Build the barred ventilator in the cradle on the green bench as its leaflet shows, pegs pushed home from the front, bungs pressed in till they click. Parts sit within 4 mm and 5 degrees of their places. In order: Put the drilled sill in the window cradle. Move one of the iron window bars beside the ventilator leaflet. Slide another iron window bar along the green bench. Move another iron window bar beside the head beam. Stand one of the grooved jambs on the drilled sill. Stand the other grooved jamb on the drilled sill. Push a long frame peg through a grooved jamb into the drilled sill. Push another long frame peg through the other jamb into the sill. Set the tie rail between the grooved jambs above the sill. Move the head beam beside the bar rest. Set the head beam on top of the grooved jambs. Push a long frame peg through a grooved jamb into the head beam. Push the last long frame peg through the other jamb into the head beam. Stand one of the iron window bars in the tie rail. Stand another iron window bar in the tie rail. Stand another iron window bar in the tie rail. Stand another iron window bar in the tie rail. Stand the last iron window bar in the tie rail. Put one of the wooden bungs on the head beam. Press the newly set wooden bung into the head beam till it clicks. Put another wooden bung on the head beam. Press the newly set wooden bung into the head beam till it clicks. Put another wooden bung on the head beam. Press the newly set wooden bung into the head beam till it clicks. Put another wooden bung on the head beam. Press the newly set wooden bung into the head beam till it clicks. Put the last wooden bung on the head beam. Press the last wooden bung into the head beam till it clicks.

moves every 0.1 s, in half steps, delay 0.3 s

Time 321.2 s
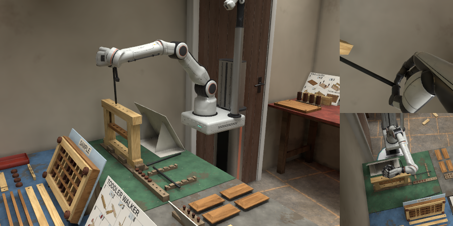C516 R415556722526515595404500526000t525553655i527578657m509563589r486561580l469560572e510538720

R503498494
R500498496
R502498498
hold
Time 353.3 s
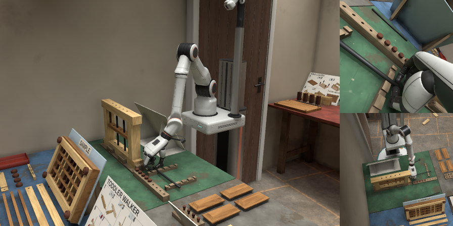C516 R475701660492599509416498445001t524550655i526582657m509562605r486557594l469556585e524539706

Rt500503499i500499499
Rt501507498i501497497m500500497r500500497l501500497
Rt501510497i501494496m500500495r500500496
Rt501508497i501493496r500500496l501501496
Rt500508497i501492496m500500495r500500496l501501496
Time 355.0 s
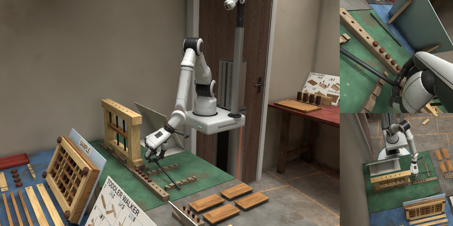C516 R476685658482596520417496444000t524550655i526578656m510563589r486560580l469559573e534531711

R541414449523490523500
R541424445525490523500
R539438446525490525500
R539448448525490525500
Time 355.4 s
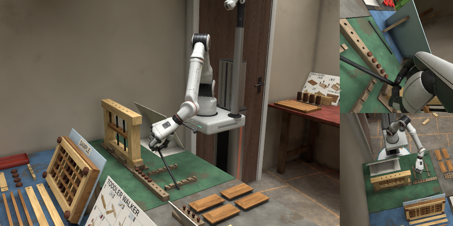C516 R481664650466588534420492440000t525550655i526578656m510564589r486561580l469559573e544527714

R539456446527490525500
R539462446525488525500
R541466445525486525500
R541468445525484525500
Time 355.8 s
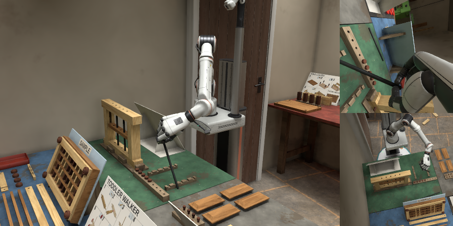C516 R488649639448572545427489433000t525550655i526577656m510564589r486561580l469559573e552530708

R539474446525484523500
R539476444523484523500
R541474445524482521500
R541472447524480519500
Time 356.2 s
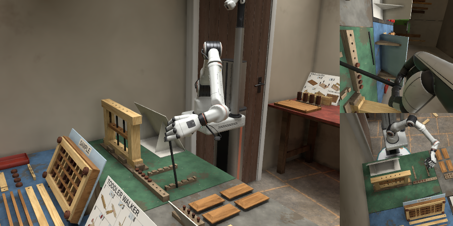C516 R497640625429549551437491423000t525550655i526577656m510564589r486561580l469559573e560540696

R537468448524480519500
R530460453522482517500
R496440483513494510500
R460422515504508502500
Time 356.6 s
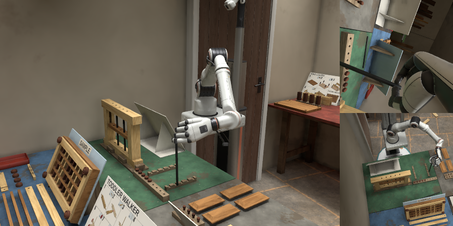C516 R504634614418530549448496415000t525550655i526577656m510564589r486561580l469559573e565546691

R429422536498518498500
R420436543498522498500
R416442546500524500500
R422450545500522502500
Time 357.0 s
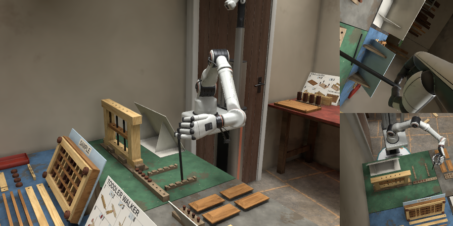C516 R504621609414517548451502413000t525550655i526577656m510564589r486561580l469559573e565545692

R452468530500514502500
hold
R502496502
Rt500509496i501493497
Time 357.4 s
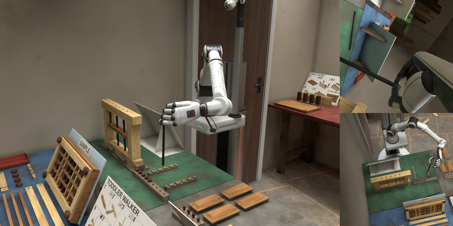C516 R487609619423518562438502422000t525550655i526577656m510564589r486561580l469559573e557540696

hold
hold
hold
hold
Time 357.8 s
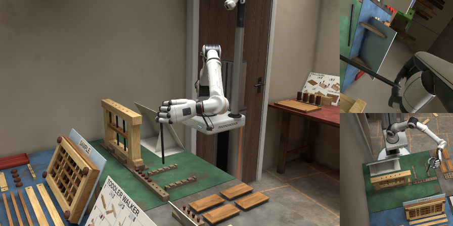C516 R485608620425517563436502423000t525550655i526577656m510564589r486561580l469559573e556540696

hold
R465476524500510500500
R430452546500520500500
R413440556498524498500
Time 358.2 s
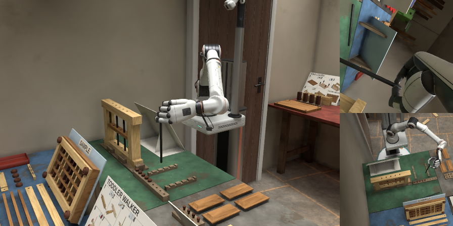C516 R485608620425517563436502423000t524551655i526578657m510564589r486561580l469559573e556540696

R419444553498524500500
R421444553498524502500
R423444557500522500500
R424442561500522500500
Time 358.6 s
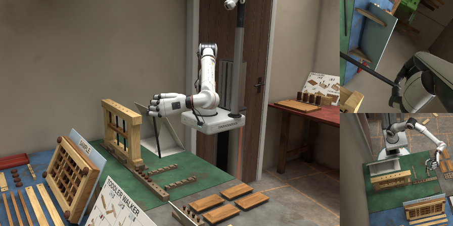C516 R471599629434518573426502433000t524551654i526578657m510564589r486561580l469559573e548538699

R426444563500522502500
R428446566500522502500
R429448568500522502500
R431450570502522500500
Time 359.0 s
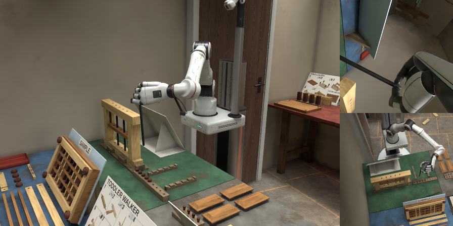C516 R457589640446518582416502445000t524551654i526578657m510564589r486561580l469559573e542537701

R433448574502522500500
R436452577500520500500
R438450581500520502500
R441450586500522502500
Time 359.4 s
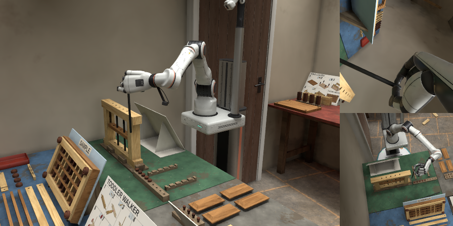C516 R441578655461518591408502461000t524551654i526578657m510564589r486561580l469559573e535536704

R445452586500522500500
R449454586500522500500
R453456589500520500500
R454458593500520500500
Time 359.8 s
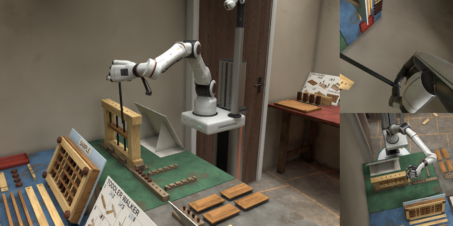C516 R428567673477518596403501476000t524551654i526578657m510564589r486561580l469559573e527536709

R460458594500522500500
R464462596502522500500
R468464599502522500500
R471468603502522502500
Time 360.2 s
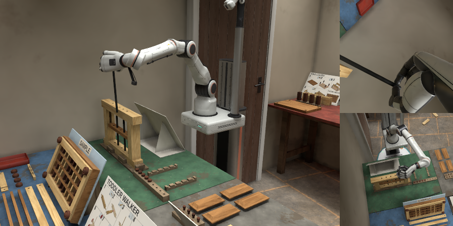C516 R418558692493518598400502493000t524551654i526578657m510564589r486561580l469559573e520536713

R475472606502522502500
R481486603504520500500
R486498597504520500500
R491518571504516502500
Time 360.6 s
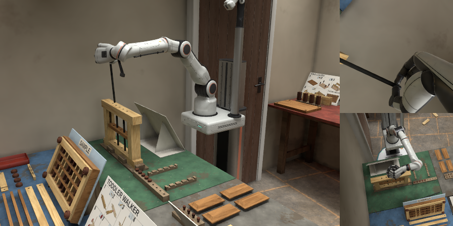C516 R412550714511518598401502511000t524551654i526578657m510564588r486561580l469559573e514536719

R497532542504508502500
R500526514502502500500
hold
hold
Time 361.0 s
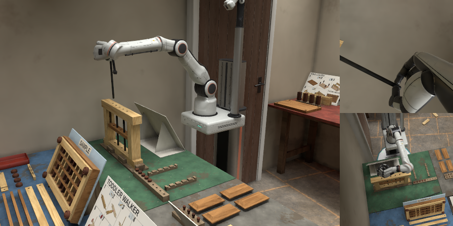C516 R409550734525516595403500526000t524551654i526578657m510564589r486561580l469559573e509535725

hold
hold
hold
hold
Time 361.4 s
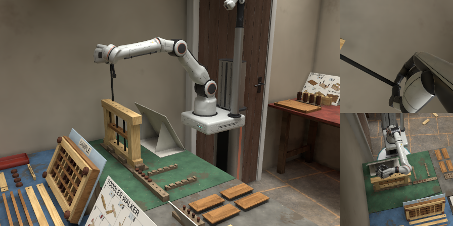C516 R409554735526515595404500527000t524551654i526578657m510564588r486561580l469559573e509535726

R504498500
hold
hold
hold
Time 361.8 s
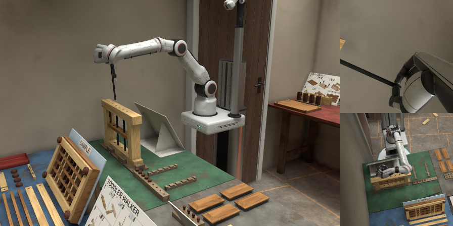C516 R409554735526515595404500527000t524551654i526578657m510564589r486561580l469559573e509535726

R501500506
R503504512
R502506514
R502504514
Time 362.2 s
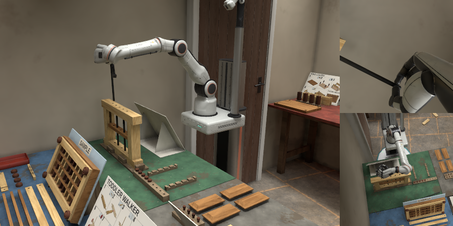C516 R409554735526515595404500527000t524551654i526578657m510564589r486561580l469559573e509535726

R501504512
R501504512
R503506512
R503504512
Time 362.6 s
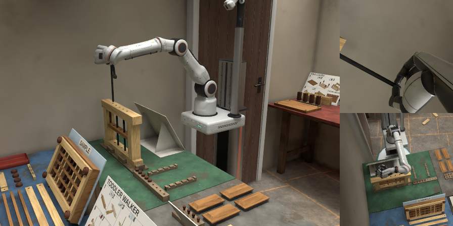C516 R409555737526515595404500527000t524551654i526578657m510564589r486561580l469559573e510534727

hold
R502498504
hold
hold
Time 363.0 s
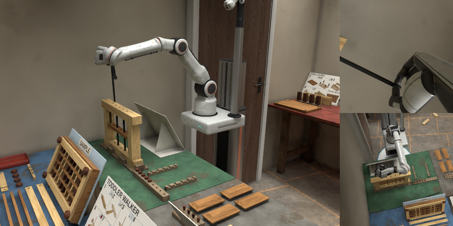C516 R409557740526515595404500527000t524551654i526578657m510564588r486561580l469559573e510533728

hold
hold
hold
hold
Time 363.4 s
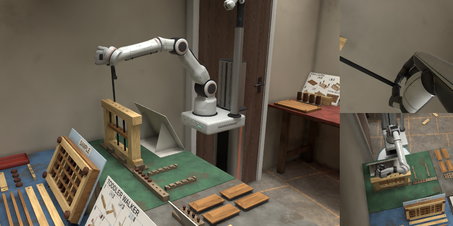C516 R409557740526515595404500527000t524551654i526578657m510564589r486561580l469559573e510533728

hold
hold
hold
hold
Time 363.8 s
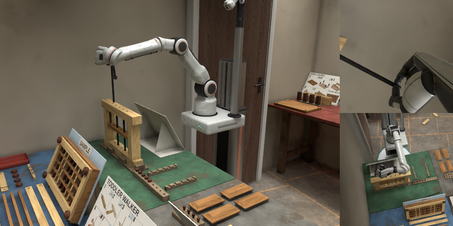C516 R409557740526515595404500527000t524551654i526578657m510564589r486561580l469559573e510533728

hold
hold
R500498498
R498498496
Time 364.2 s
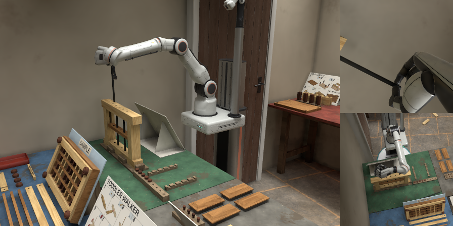C516 R409557740526515595404500527000t524551654i526578657m510564589r486561580l469559573e510533728

R498498496
R500498498
R500496496
R498496496
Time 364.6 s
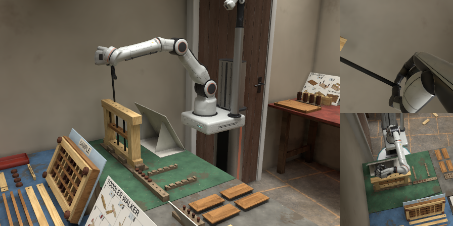C516 R409557739526515595404500527000t524551654i526578657m510564589r486561580l469559573e510534728

R498498496
R498498498
R500498498
hold
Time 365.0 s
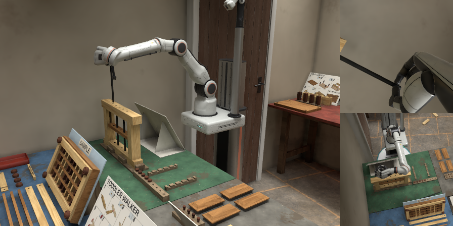C516 R408557738526515595404500527000t524551654i526578657m510564588r486561580l469559573e509535727

hold
hold
hold
hold
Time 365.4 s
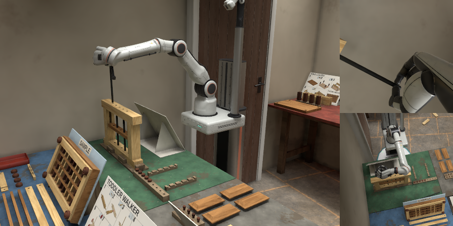C516 R408557737526515595404500527000t524551654i526578657m510564589r486561580l469559573e509535726

hold
R502498500
hold
R504498500
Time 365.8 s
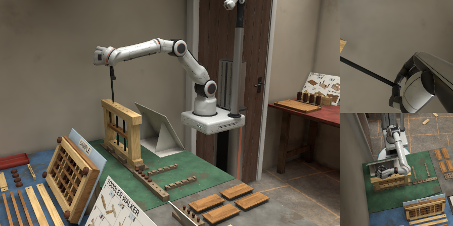C516 R408557737526515595404500527000t524551654i526578657m510564589r486561580l469559573e509535726

R504498500
hold
hold
hold
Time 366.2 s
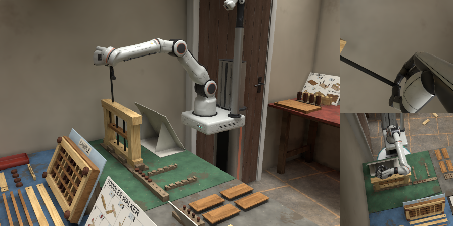C516 R408557737526515595404500527000t524551654i526578657m510564589r486561580l469559573e509535726

R500496500
hold
R498498498
hold
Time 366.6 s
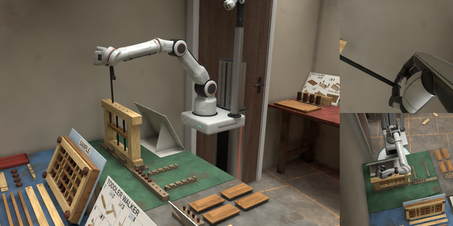C516 R408557737526515595404500527000t524551654i526578657m510564589r486561580l469559573e509535726

R498498498t501507497
hold
R498498500
R498498500
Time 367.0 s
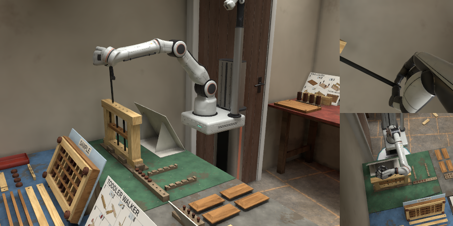C516 R407557736526515595404500527000t524551654i526578657m510564588r486561580l469559573e508536726

hold
hold
hold
R504496500
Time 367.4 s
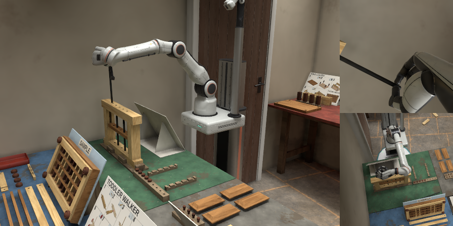C516 R406557736526515595404500527000t524551654i526578657m510564588r486561580l469559573e507537725

hold
R506496501
R506496501
R506496499
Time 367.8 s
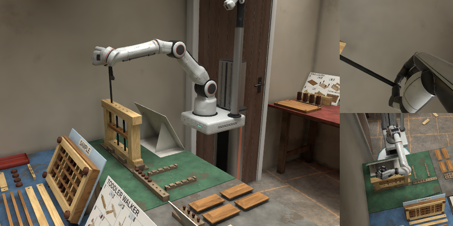C516 R406557736526515595404500527000t524551654i526578657m510564589r486561580l469559573e507537725

hold
R504498500
R504498500
hold
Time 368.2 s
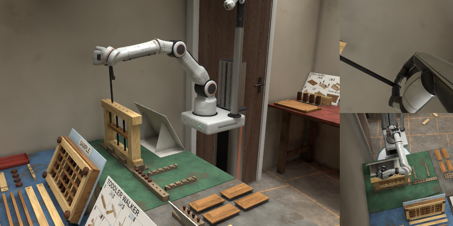C516 R407557735526515595404500526000t524551654i526578657m510564588r486561580l469559573e508537725

hold
hold
R503498504
R503500506
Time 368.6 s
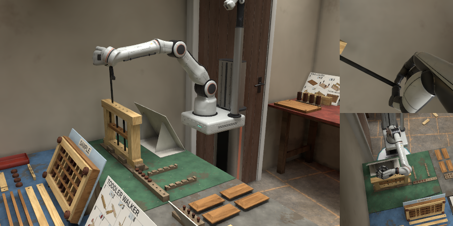C516 R407557735526515595404500527000t524551654i526578657m510564589r486561580l469559573e508537725

R501502510
R499500510
R501500510
R501498508
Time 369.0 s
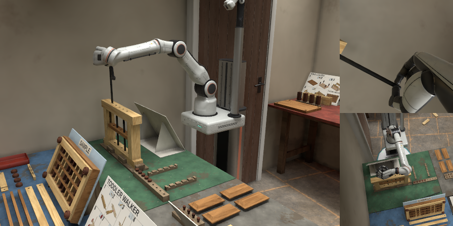C516 R408557735526515595404500527000t524551654i526578657m510564589r486561580l469559573e508536725

R501498508
R501500508
R501502506
R502504504
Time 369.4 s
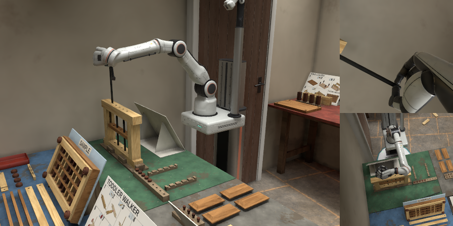C516 R407558737526515595404500527000t524551654i526578657m510564589r486561580l469559573e508536726

R502506502
R502498502
hold
hold
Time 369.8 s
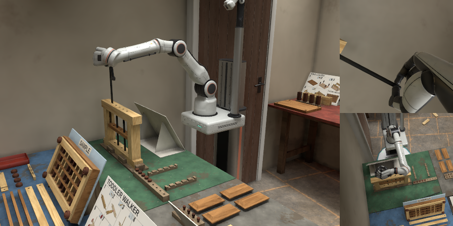C516 R407558738526515595404500527000t524551654i526578657m510564589r486561580l469559573e508535727

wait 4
R502496502
hold
R502494502
hold
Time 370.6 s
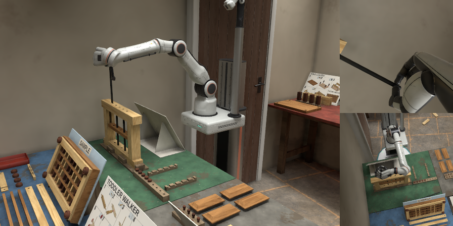C516 R407558738526515595404500527000t524551654i526578657m510564589r486561580l469559573e508535727

R504494502
hold
R502494502
hold
